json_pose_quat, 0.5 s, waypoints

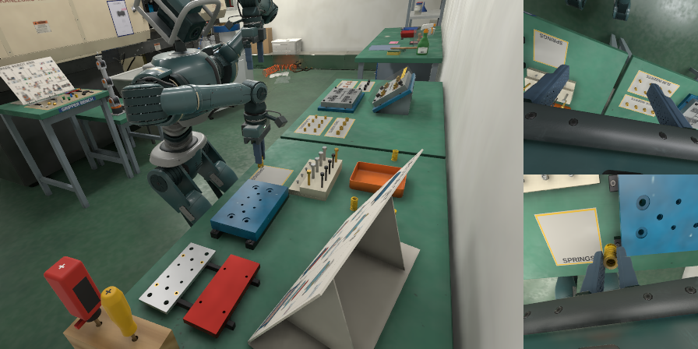R 378 -222 125, 0 0 -100, -1 -100 0, 18. L 270 103 346, 0 0 -100, 0 100 0, 110. Base. Camera 681 -989 565, -31 79 -52, 94 32 -9
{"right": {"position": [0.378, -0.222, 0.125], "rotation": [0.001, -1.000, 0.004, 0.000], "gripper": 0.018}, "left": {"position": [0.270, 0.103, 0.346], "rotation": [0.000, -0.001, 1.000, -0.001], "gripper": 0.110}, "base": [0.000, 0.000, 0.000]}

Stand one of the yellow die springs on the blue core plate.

{"right": {"position": [0.376, -0.279, 0.103], "rotation": [-0.001, -1.000, 0.004, 0.000], "gripper": 0.013}, "left": {"rotation": [0.001, -0.001, 1.000, -0.001]}}
